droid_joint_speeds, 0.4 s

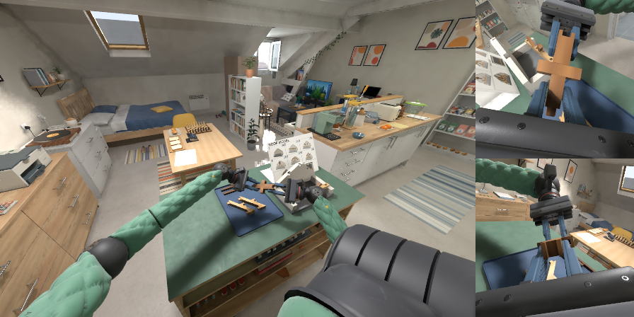R joints -24 23 41 121 -75 59 -91, 517 -545 1057, 82 57 -8, 53 -69 50, 25. L joints 61 -9 -79 72 -70 56 -98, 582 -511 1037, -51 -72 -47, -52 69 -50, 27. Torso joints 830. Base. Camera 132 -61 1610, 68 -50 -54, -59 -81 0

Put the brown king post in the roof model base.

[-0.02, -0.01, 0.05, -0.05, 0.06, 0.06, -0.08, 1.00, 0.02, 0.05, 0.02, 0.04, 0.02, 0.03, 0.01, 0.67, 0.000, 0.000, 0.000, 0.000]
